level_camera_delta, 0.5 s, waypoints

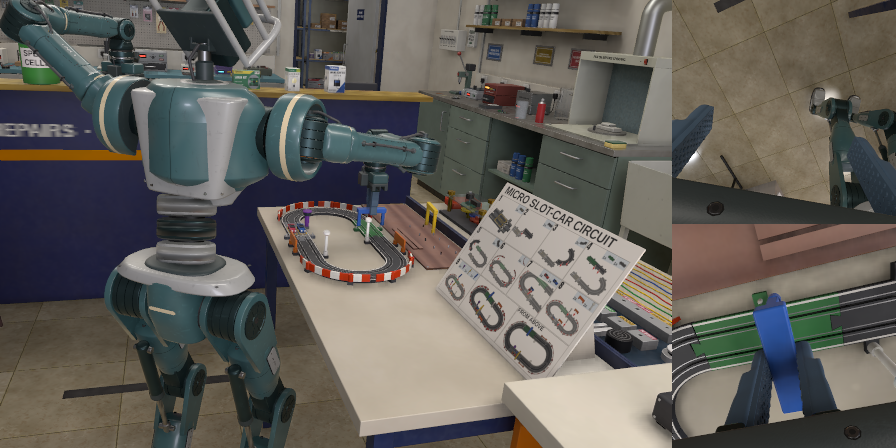R 138 515 1650, 0 100 0, 27 0 -96, 21. L -593 262 1696, 0 100 0, 94 0 -33, 110. Base. Camera 581, 2 33 95, 100 -6 0

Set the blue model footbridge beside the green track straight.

R496501514500502500490 L500500500
